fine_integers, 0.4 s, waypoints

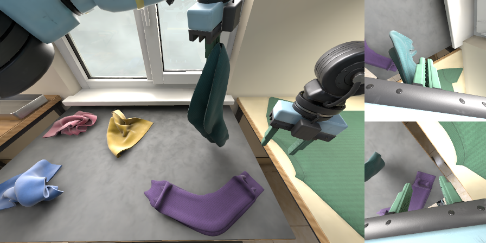R 444 -269 329, 0 1 -100, -45 -89 -1, 56. L 573 -76 508, 27 -17 -95, 77 -56 31, 3. Base. Head 0 43. Camera 242 -1 609, 73 0 -68, 0 -100 0
44420,-26924,32874,-30496,7249,-10,5630,57331,-7636,50849,25418,13062,2378,317,0,0,0,-10,7503

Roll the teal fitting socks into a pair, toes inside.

44047,-27653,32903,-30516,7252,-1,5630,57627,-9129,48616,22866,13500,3894,467,-9,7,0,-4,7512
